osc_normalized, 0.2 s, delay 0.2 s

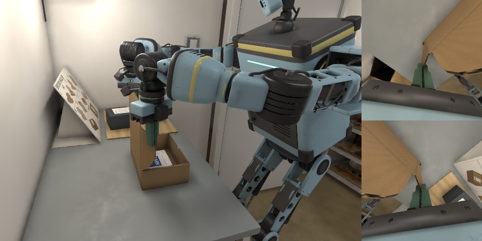R 569 -218 994, -1 -1 -100, 82 -57 -1, 2. L 592 91 993, 0 1 -100, -90 -44 0, 2. Base. Camera 770 657 1301, -39 -84 -38, -91 40 5

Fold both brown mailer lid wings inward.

[-0.048, 0.057, -0.001, -0.001, -0.027, -0.338, 1.00, -0.054, -0.048, -0.004, -0.005, -0.027, 0.325, 1.00, 0.000, 0.000, 0.000]
